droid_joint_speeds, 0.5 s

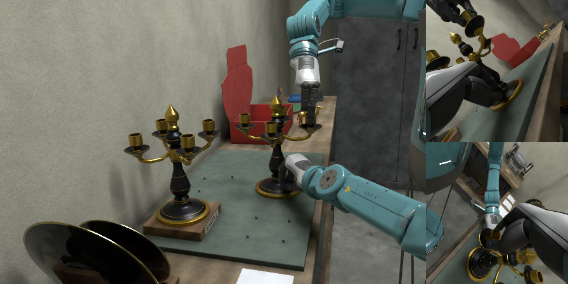R joints 108 34 -107 119 103 -41 -17, 359 -18 199, 0 -1 -100, -9 100 -1, 9, tips 16 30 124, 15 64 125, 7 43 67. L joints 18 38 -57 111 -12 -9 43, 406 19 40, 41 -51 -76, -48 59 -65, 0, tips 13 -45 122, 19 -52 126, 4 -50 125. Torso joints 318. Camera 288 810 408, 34 -89 -30, -94 -33 -8

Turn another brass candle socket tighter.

[-0.01, -0.04, 0.02, 0.45, -1.47, -0.43, 2.44, 1.00, 0.000, 0.000, 0.000, 0.000, 0.000, 0.000, 0.000, 0.002, -0.004, -0.01, -0.01, 0.00, -0.02, -0.01, 0.02, 0.00, 1.00, 0.000, 0.000, 0.000, 0.000, 0.000, 0.000, 0.000, 0.000, 0.000, 0.005]
